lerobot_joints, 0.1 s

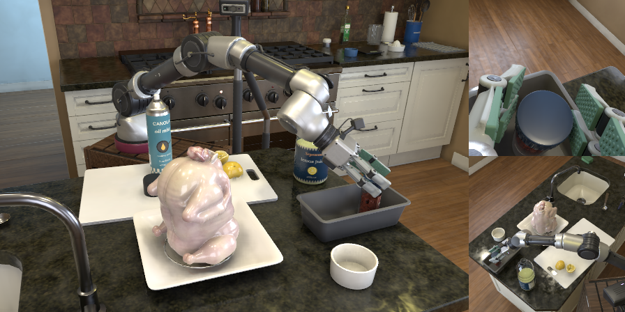R joints -72 54 49 41 30 -50, 521 803 115, -8 82 -57, 100 10 0, 55. Camera 1452 833 579, -83 -36 -43, -40 92 1
{"j1.pos": -71.8, "j2.pos": 54.3, "j3.pos": 48.5, "j4.pos": 40.6, "j5.pos": 30.4, "j6.pos": -50.4, "grip.pos": 49}

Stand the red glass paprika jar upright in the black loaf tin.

{"j1.pos": -71.9, "j2.pos": 54.4, "j3.pos": 48.6, "j4.pos": 40.5, "j5.pos": 30.4, "j6.pos": -50.4, "grip.pos": 57}
